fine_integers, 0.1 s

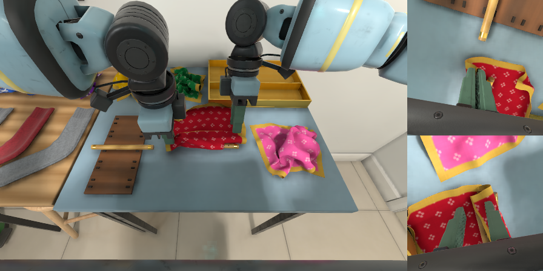R 512 -79 41, -35 1 -94, -94 0 35, 30. L 463 78 53, 0 -1 -100, 100 3 0, 3. Base. Head 0 54. Camera 244 0 366, 58 0 -81, 0 -100 0
51250,-7908,4059,20306,-20347,-3717,2970,46300,7751,5259,21772,22530,-42,263,0,0,0,17,9498

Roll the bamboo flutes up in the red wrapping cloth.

51258,-7935,4046,20306,-20347,-3715,2970,45402,7748,5859,21778,22548,-48,0,-2,3,0,12,9497
